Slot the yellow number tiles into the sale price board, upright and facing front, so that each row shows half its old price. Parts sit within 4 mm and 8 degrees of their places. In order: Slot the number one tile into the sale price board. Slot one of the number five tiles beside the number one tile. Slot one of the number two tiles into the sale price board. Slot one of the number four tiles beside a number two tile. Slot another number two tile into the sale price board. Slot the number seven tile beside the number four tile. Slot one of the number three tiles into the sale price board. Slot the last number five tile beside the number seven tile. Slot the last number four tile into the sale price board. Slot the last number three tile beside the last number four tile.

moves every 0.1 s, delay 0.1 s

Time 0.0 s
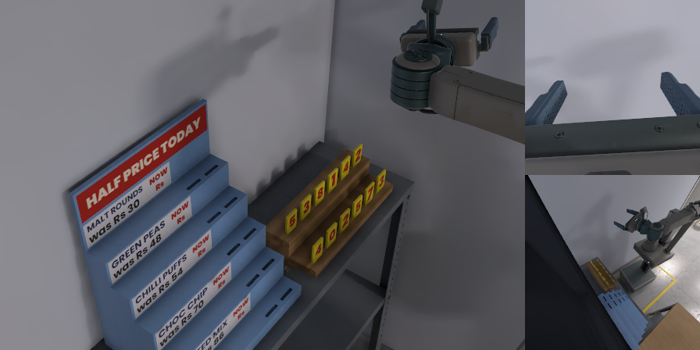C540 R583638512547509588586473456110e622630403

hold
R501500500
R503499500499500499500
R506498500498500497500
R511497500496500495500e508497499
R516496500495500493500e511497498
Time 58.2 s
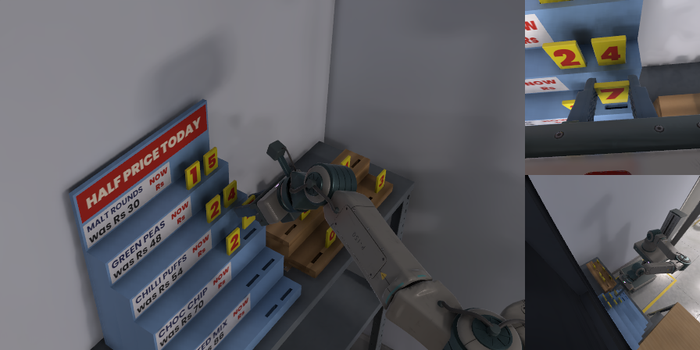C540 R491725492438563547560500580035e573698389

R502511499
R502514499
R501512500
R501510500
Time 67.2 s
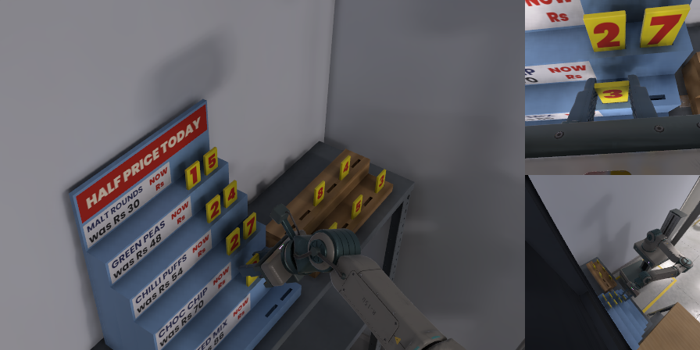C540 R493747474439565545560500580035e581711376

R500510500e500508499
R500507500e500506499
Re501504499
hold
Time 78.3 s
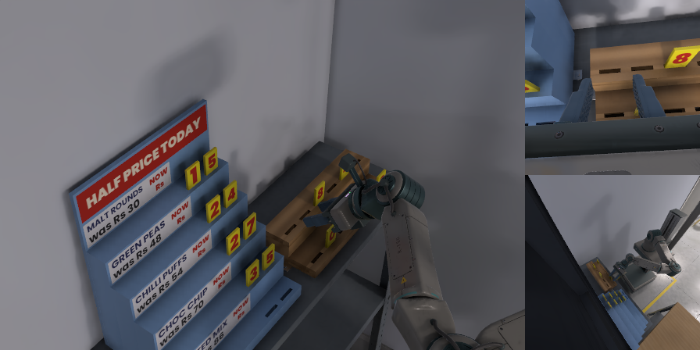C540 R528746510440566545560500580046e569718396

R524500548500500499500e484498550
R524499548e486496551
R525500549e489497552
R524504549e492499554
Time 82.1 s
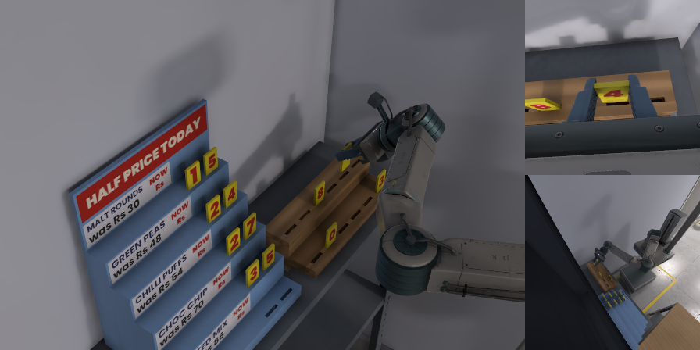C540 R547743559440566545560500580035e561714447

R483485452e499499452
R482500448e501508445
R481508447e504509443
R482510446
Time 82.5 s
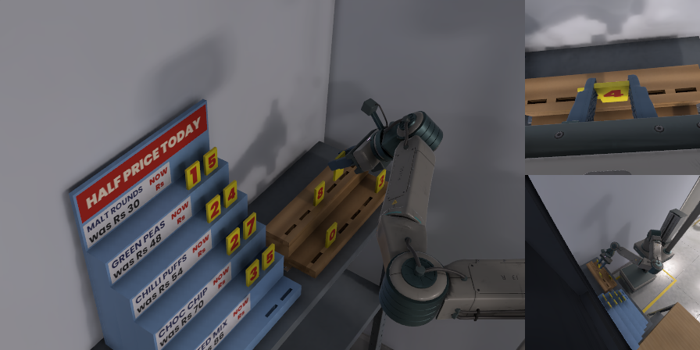C540 R540738540440566545560500580035e560712430

R482512446e512513445
R481510446
R481510447
R480510447e522510448
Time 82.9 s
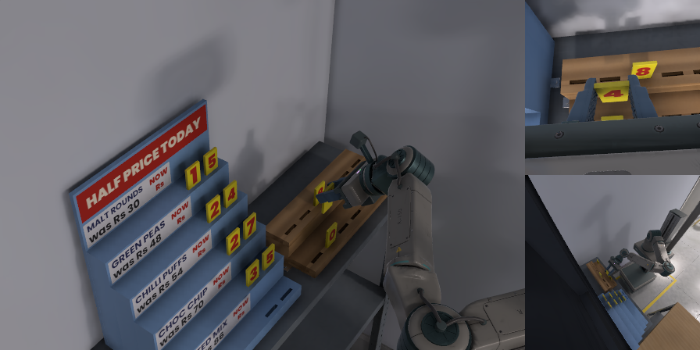C540 R532743518440566545560500580035e565717407

R479512448e524513453
R476512449e526513455
R474512450e526509460
R472511451e526506463
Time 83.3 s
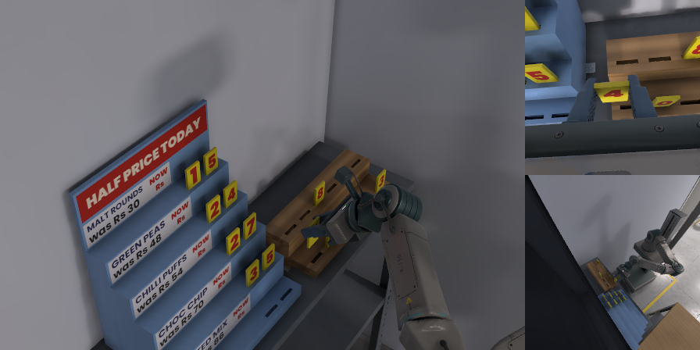C540 R523747497440566545560500580035e574721387

R470512452e524507470
R469512454e521506476
R469511459e518505480
R471510464e514503485
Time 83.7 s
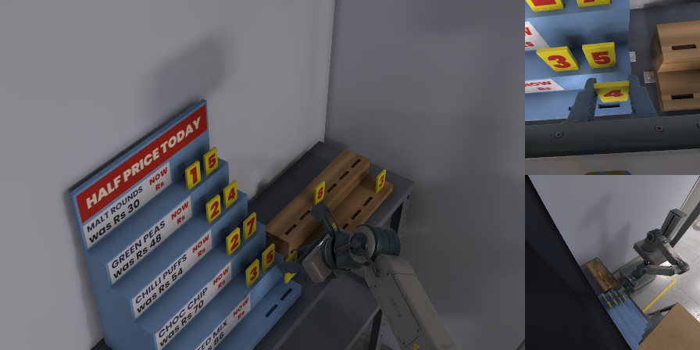C540 R511752478440566545560500580035e584724374

R477508473e509502491
R485505482e506502494
R493502491
hold
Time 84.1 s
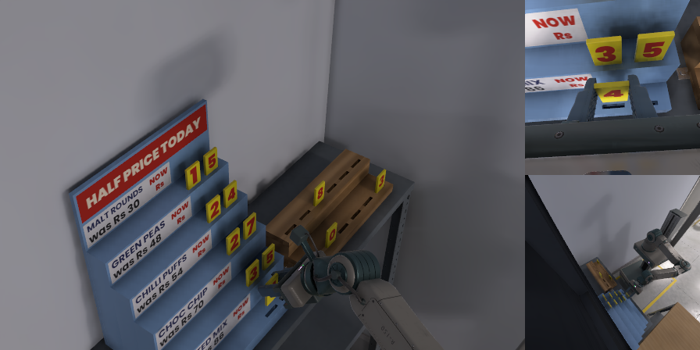C540 R502755468440566545560500580035e588725369

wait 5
R500500501
hold
hold
hold
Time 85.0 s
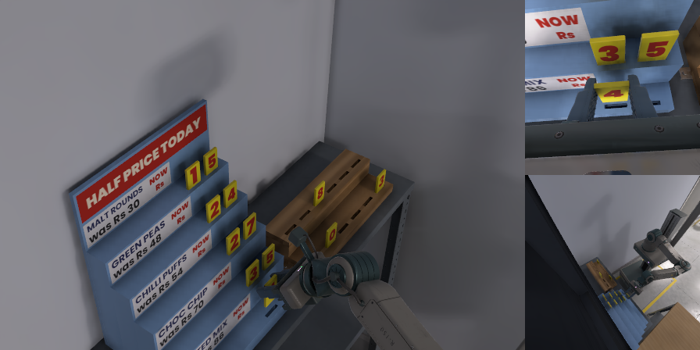C540 R502755468440566545560500580035e588725369

R502504500
R503509499
R503512499
R501512499
R500511500
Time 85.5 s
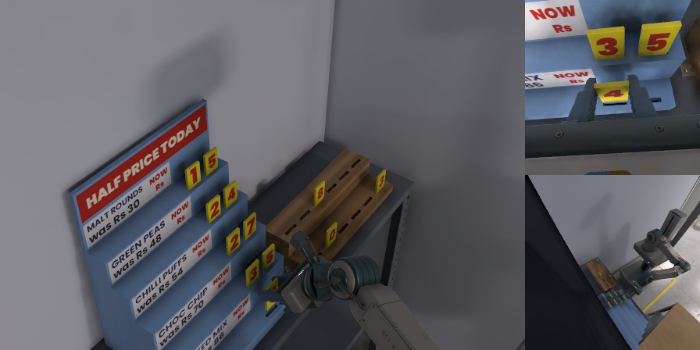C540 R503758468440566545560500580035e588727369

R500509499
R500509500
R500510500
R500511500e501511502
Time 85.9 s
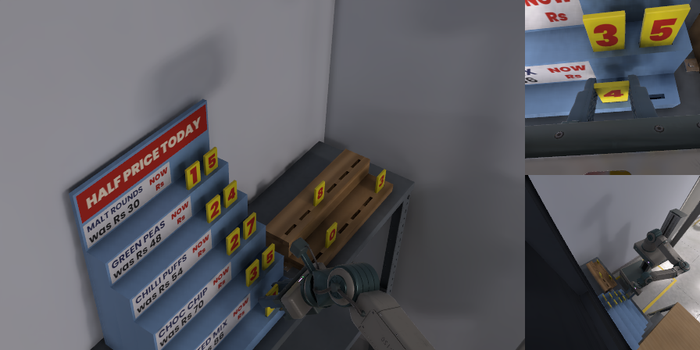C540 R503762468440566545560500580035e589729369

R500511500e502509500
Re501507501
hold
R501500500
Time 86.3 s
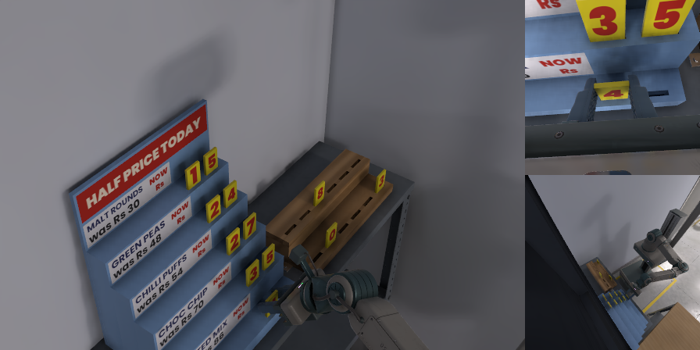C540 R503766468440566545560500580035e589732369

hold
hold
hold
R500500500500500500510
R500500500500500500506
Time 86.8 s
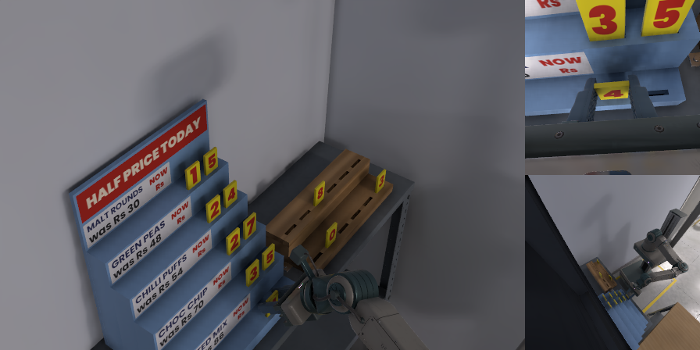C540 R503766468440566545560500580035e590733369

hold
hold
hold
hold
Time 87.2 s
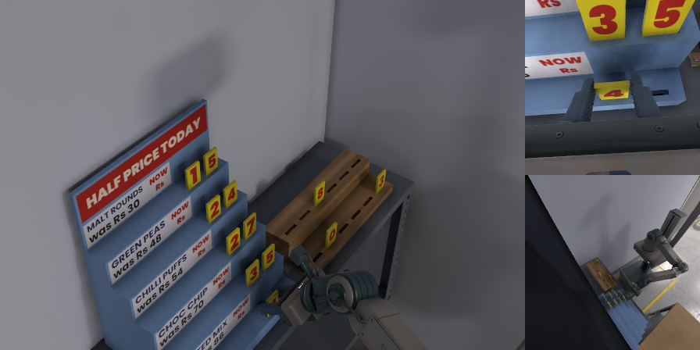C540 R503766468440566545560500580041e590733369

R505497497
R512494493500500500505
R523489489
R532487491
R536489508e509499492
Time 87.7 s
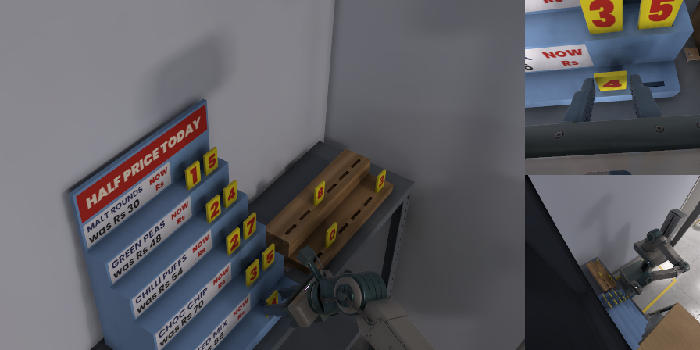C540 R507764465440566545560500580041e593731366

R535492529e494505506
R532496544e481507518
R531497547e475504525
R531498547e473504529
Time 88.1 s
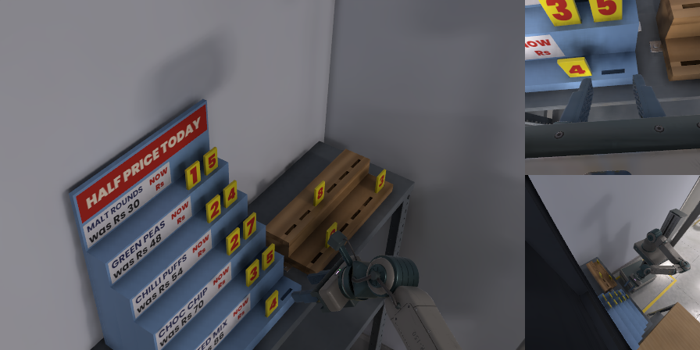C540 R521760473440566545560500580046e592732366

R530498547e470492532
R530498547e468483535
R530497547e468486539
R530497547500500500500e470496545
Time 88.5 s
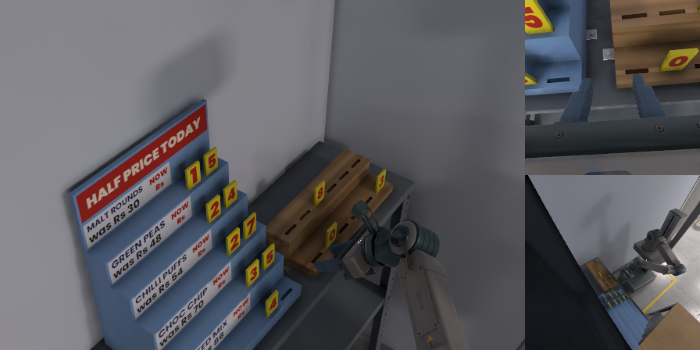C540 R534760492440566545560500580046e581730378

R530497547e472502549
R530497547e474502552
R530497547e476500554
R530497547e479499557
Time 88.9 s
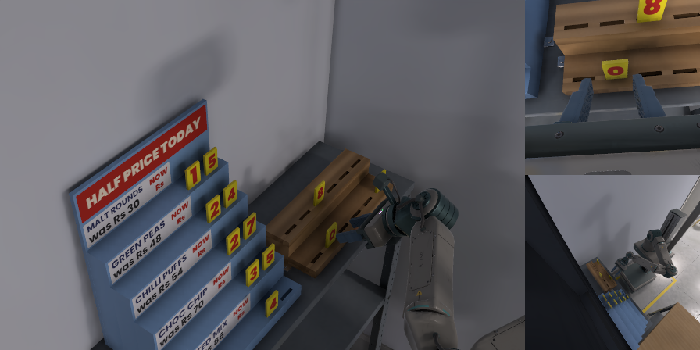C540 R546758511440566545560500580046e569729397

R530497547e483499560
R530498548e487500563
R529499548e491500563
R528501548
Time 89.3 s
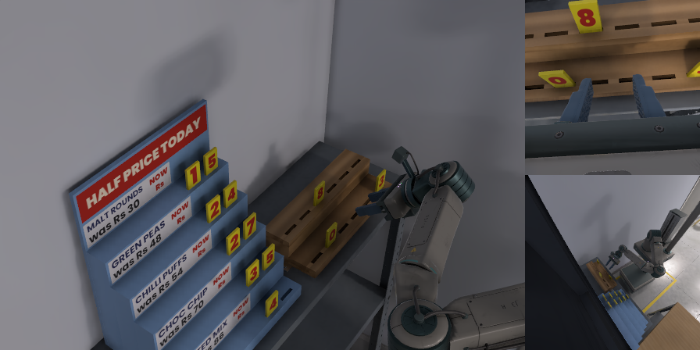C540 R559757530440566545560500580046e562729421

R526501548
R524503545
R520504540e505502547
R515503530
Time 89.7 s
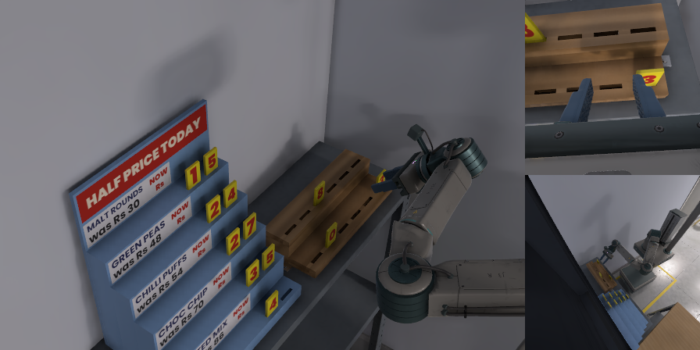C540 R570758549440566544560500580046e562728446

R510502520
R505501510
hold
hold
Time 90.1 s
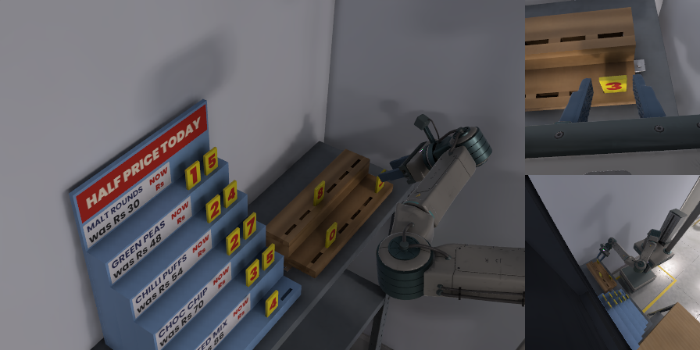C540 R574759558440566544560501580046e564728456

hold
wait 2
R499500499
hold
hold
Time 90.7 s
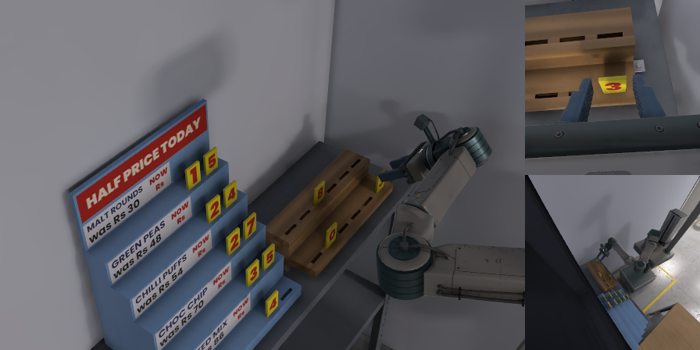C540 R574759558440566545560500580046e564728456

hold
R498504502500500499500
R496508504
R493513505
R493516506
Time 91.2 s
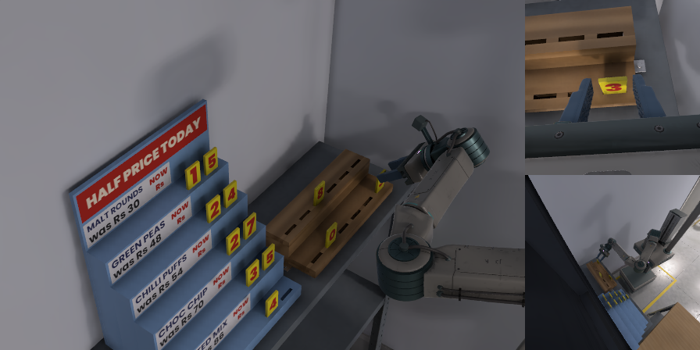C540 R573761558441567545560500580046e564729456

R493515505
R494512504
R496506502
R499503501
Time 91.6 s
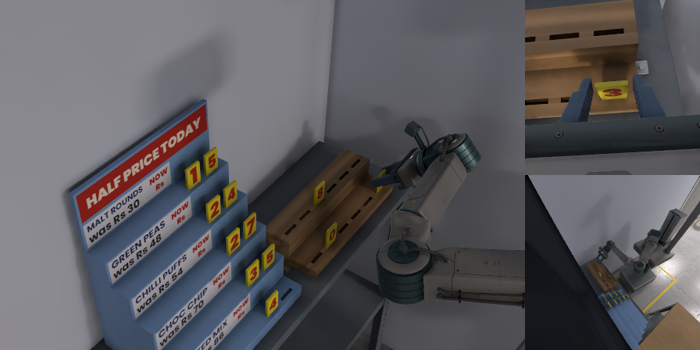C540 R571767561441567545560500580046e564732456

hold
R501500500500500500460
R500499500500500500460
R500499500500500500460
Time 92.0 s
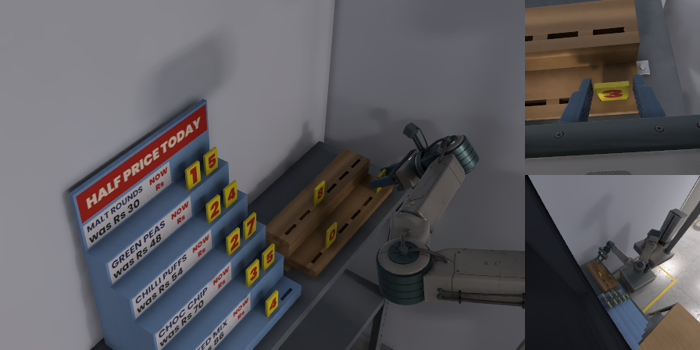C540 R570767561441567545560500580046e564732456

R500500500500500500490
R500500500500500500490
R500500500500500500490
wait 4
R500493500
R500483500e499494501
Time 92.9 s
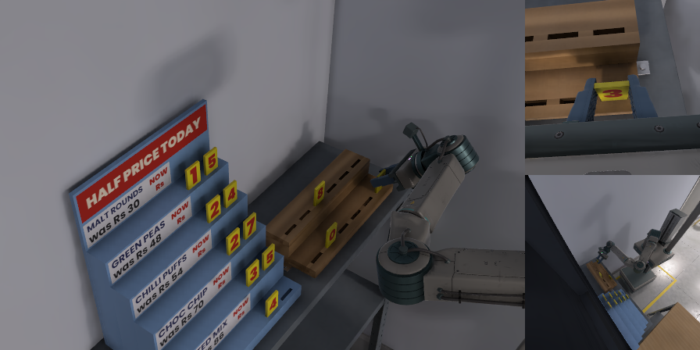C540 R570767561441567545560500580035e564732456

R500470498e498487501
R498461494e497482498
R491459483
R483463471
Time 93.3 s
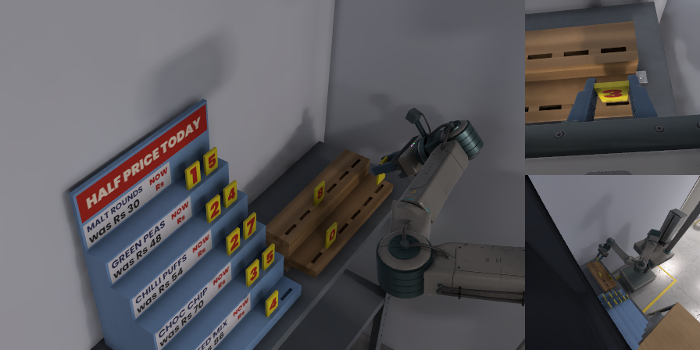C540 R570754559441567545560500580035e563727456

R477477459
R474490453e496499446
R472499450e500506441
R472501450e504506441
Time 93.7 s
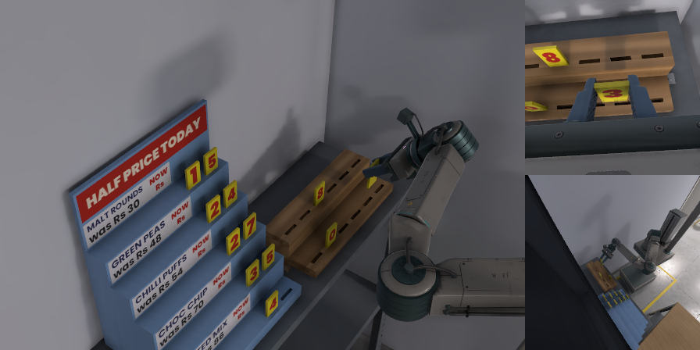C540 R560746543441567545560500580035e561722439

R472501450e508506441
R473502450e512506442
R472502450e516507442
R471503451e519507444
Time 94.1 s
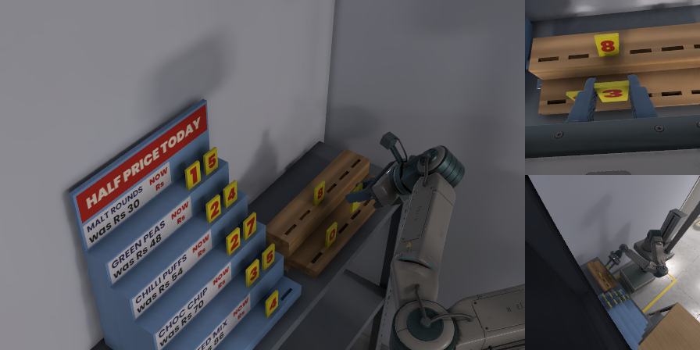C540 R548747523441567545560500580035e563725415

R469504452e521505448
R467504453e523504452
R466505454e525506455
R464507456e525507461
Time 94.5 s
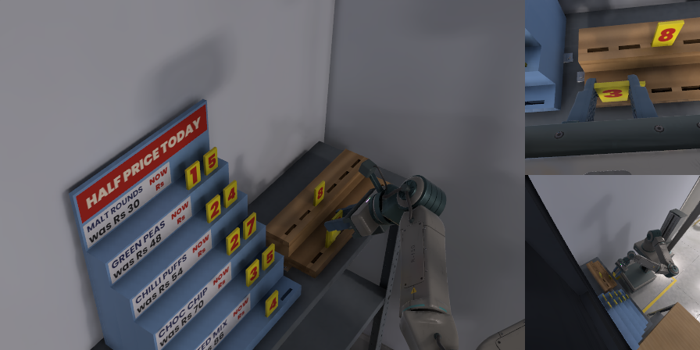C540 R535748504441567545560500580035e571727393

R463510458e523508468
R461510460e520506474
R463509464e516504481
R466509469e512504487
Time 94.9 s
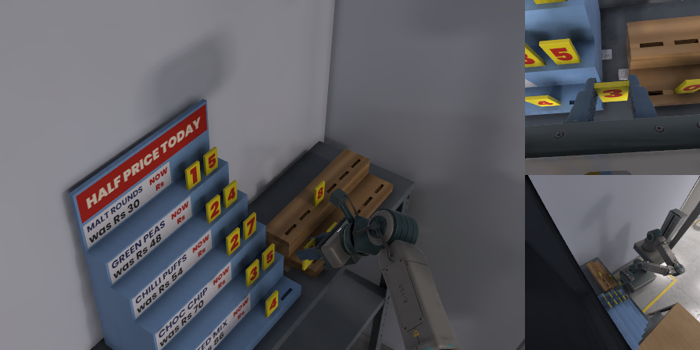C540 R520752487441567545560499580035e580730379

R474508477
R483505485
R492502493
R497500498
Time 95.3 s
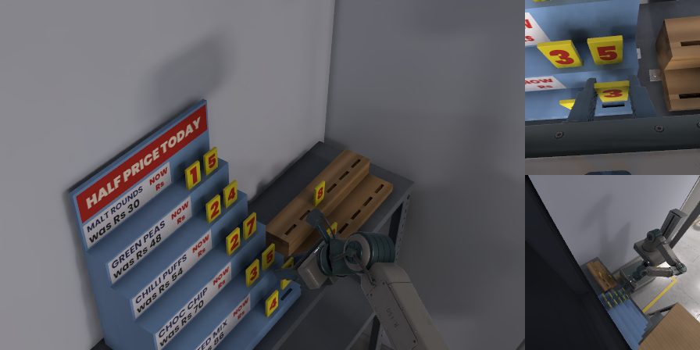C540 R510755479441567545560499580035e584731374

hold
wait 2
R502505500
R503510499
R503513499
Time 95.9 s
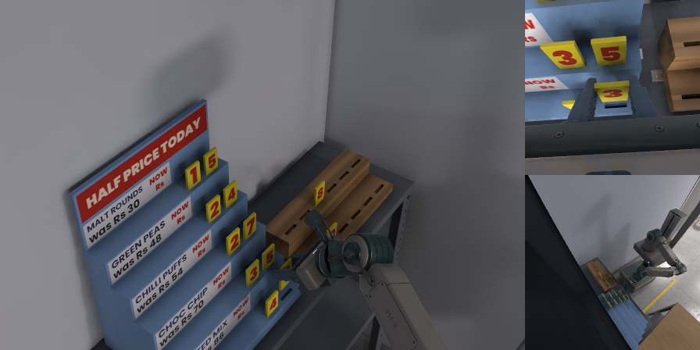C540 R510755478441567545560500580035e584731374

R502512499e503499496
R501511500e501493497
R500509500e500492498
R500509500
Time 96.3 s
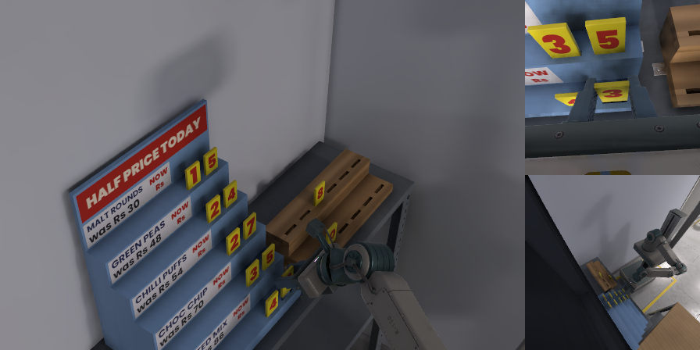C540 R511760478440567545560500580035e586731373

R499510500
R500511500
R500511500
R501507500
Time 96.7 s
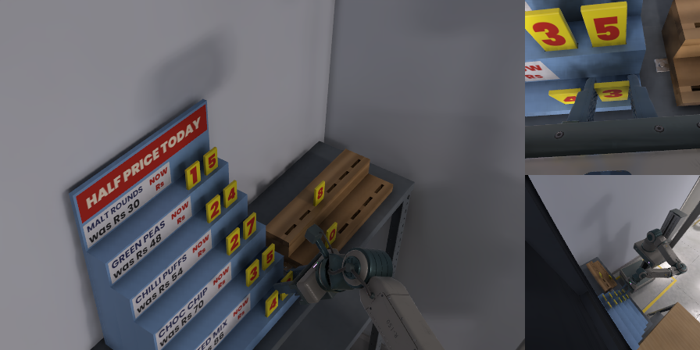C540 R510764478441567545560500580035e586732373

hold
R500500500
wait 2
R500500500499500500510
R500500500499500500506
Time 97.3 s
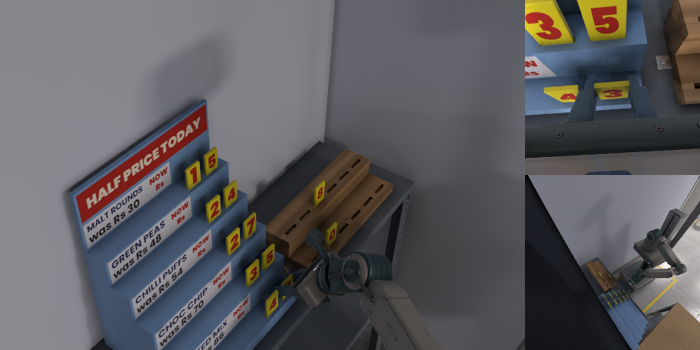C540 R511766478441567545560499580035e586733373

hold
hold
hold
hold
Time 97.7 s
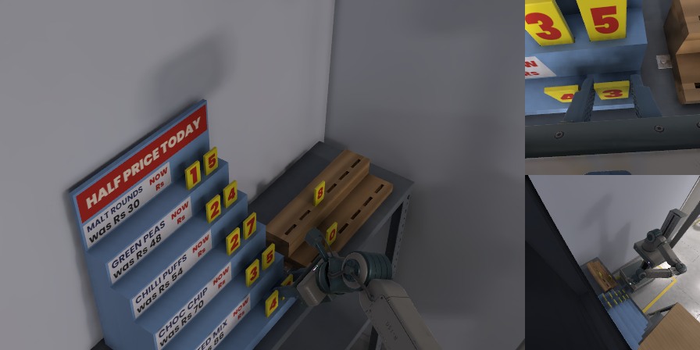C540 R511766478441567544560500580041e586733373

R504497498
R508493494
R515488489
R520483486e514494484
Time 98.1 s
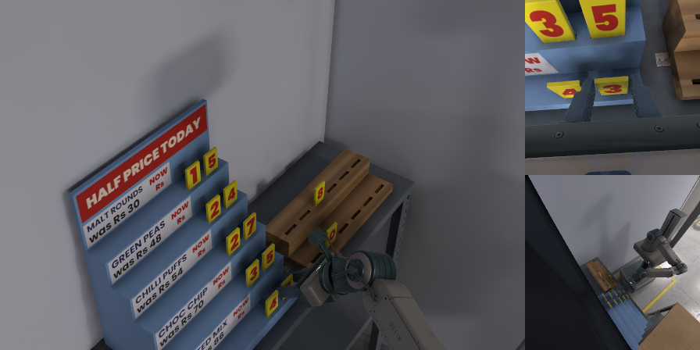C540 R513765476440567544560500580041e587732372

R524475483
R525470482
R522469485
R518473488e512484488
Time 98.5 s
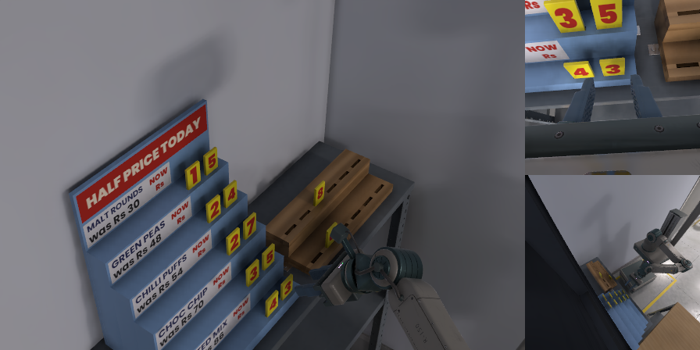C540 R522754469440567544560500580041e593727364

R512479492
R508486494
R504493497
hold
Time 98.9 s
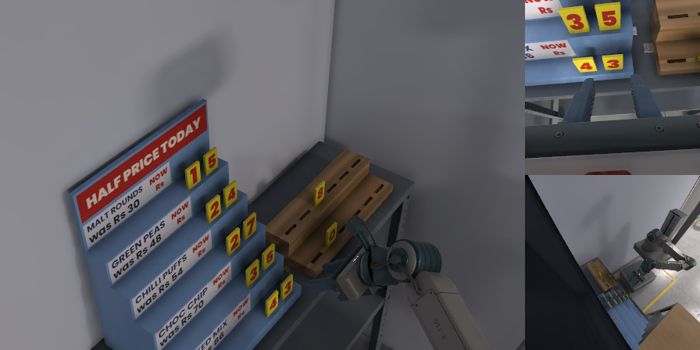C540 R526747466440567544560500580041e597721360

hold
hold
hold
hold
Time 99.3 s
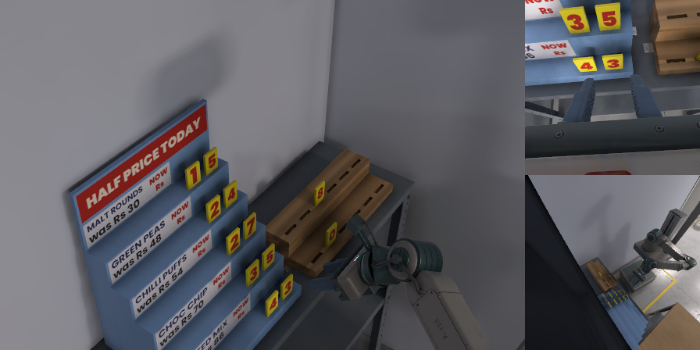C540 R527746466441567544560500580041e597721360

hold
hold
hold
hold
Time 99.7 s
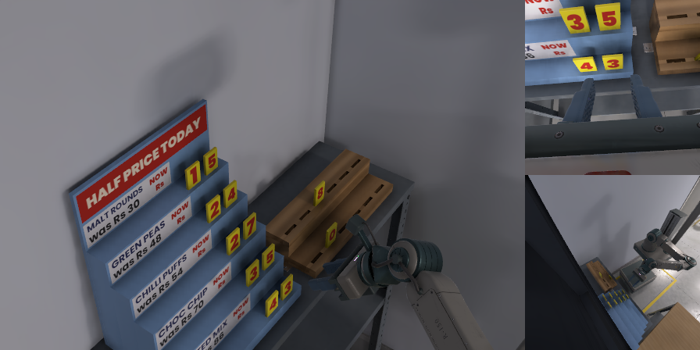C540 R526746466441567544560500580041e597721360

done
